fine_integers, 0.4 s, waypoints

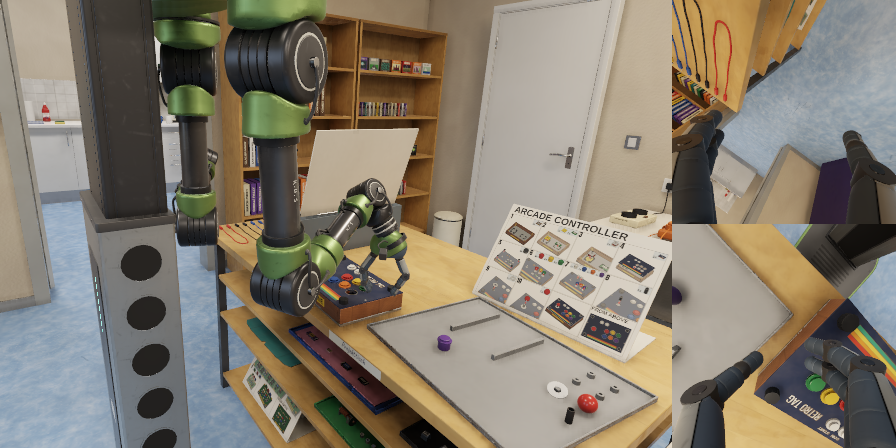R 432 -104 903, -7 4 -100, -69 72 8, 45, tips 0 -32 146, 12 30 147, -12 30 147. L 166 595 941, 16 53 -83, -85 -36 -39, 126, tips 0 75 145, 12 -74 147, -12 -74 147. Base. Camera -236 -837 1366, 55 78 -29, 82 -57 4
43235,-10450,90318,11570,-28604,-986,4477,0,-3161,14551,1151,3046,14658,-1152,3005,14678,16573,59519,94099,-21999,13261,1875,12610,0,7518,14543,1152,-7409,14653,-1151,-7409,14653,0,0,0

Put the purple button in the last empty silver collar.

48506,-27912,87205,4101,-31106,-17,4535,0,-3187,14611,1152,3087,14652,-1152,3019,14673,16558,59487,94101,-21993,13256,1884,12610,0,7519,14543,1151,-7410,14652,-1152,-7410,14652,11,0,0
